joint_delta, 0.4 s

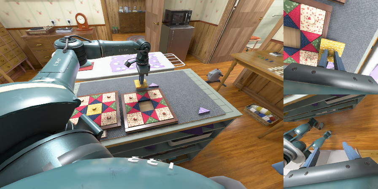R joints 111 52 -103 113 -64 87 4, 374 -184 175, -19 13 -97, 81 -55 -23, 75. L joints 95 57 -101 81 -89 85 -15, 514 391 82, 0 6 -100, 62 78 4, 20. Torso joints 397. Base. Head 38 43. Camera 94 52 470, 57 46 -68, 62 -78 0

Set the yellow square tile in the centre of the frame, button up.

R501500501499501501500500 L519521486754474522732497 T499 B500500500
